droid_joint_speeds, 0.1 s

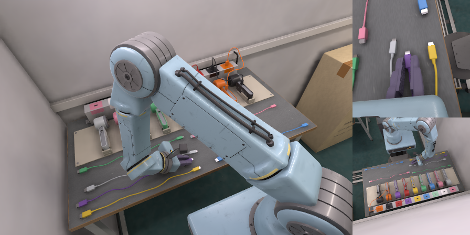R joints -36 55 12 121 -73 76 -18, 359 138 14, 4 -82 -58, -100 -5 0, 11. Torso joints 527. Base. Camera 18 260 640, 65 -19 -73, -36 -93 -8

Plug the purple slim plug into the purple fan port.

[0.20, -0.30, 0.04, 0.08, 0.15, 0.02, -0.25, 1.00, 0.002, 0.000, 0.000, 0.00]
